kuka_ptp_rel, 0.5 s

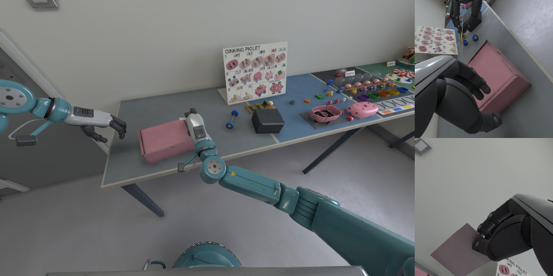R joints 44 12 -69 102 -60 -55 86, 567 60 936, 86 28 -42, 41 9 91, 0, tips 15 41 123, 21 52 124, 4 51 125. L joints 46 65 -23 108 91 -75 -40, 489 319 923, 13 6 -99, -41 91 0, 36, tips 15 -21 124, 21 -72 125, 4 -72 126. Torso joints 234. Base. Camera 176 -1 1284, 64 -1 -76, -2 -100 0

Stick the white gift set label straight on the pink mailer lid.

R: PTP_REL {A1 3.82, A2 -13.43, A3 -4.67, A4 -14.23, A5 -2.07, A6 0.30, A7 3.77}
L: PTP_REL {A1 0.05, A2 -0.10, A3 -0.08, A4 -0.05, A5 -0.09, A6 -0.03, A7 0.02}
L: GRIP(36.6)
